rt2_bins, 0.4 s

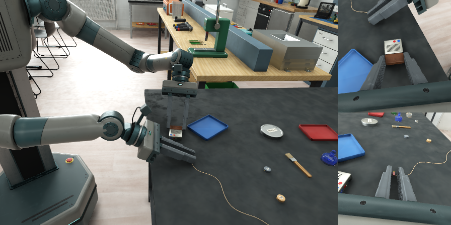R 748 375 17, 56 70 -43, 78 -63 0, 15. L 607 443 19, 47 -47 -74, -70 -72 1, 45. Camera 1070 -22 498, -62 57 -54, 65 76 5

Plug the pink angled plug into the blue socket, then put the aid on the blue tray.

0 127 129 128 128 128 128 235 128 128 128 128 128 128 184
